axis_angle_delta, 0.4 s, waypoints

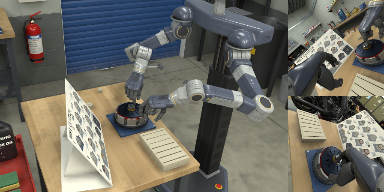R 497 -9 105, 0 0 -100, 82 58 0, 22, tips 15 18 124, 16 66 124, 7 44 74, -10 40 66, -21 39 60. L 568 208 173, 22 -21 -95, -68 67 -31, 45, tips 15 -17 124, 24 -77 126, 6 -77 125, -10 -40 66, -22 -39 59. Base. Camera 1232 1085 950, -49 -69 -53, -83 55 5

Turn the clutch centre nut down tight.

right position: 1.5 2.0 -0.2; rotation: -0.30 0.68 0.67 0.4; gripper: 2.7; thumb: -0.1 0.0 0.0; index: 0.0 1.1 0.1; middle: 0.0 0.0 0.0; ring: 0.0 0.0 -0.1; little: 0.0 0.0 0.0
left position: 0.1 0.1 -0.1; rotation: -0.34 0.93 -0.11 0.1; gripper: 4.6; thumb: 0.0 0.0 0.0; index: 0.0 0.0 0.0; middle: 0.0 0.0 0.0; ring: 0.0 0.0 0.0; little: 0.0 0.0 0.0
base: 0.0 0.0 0.0
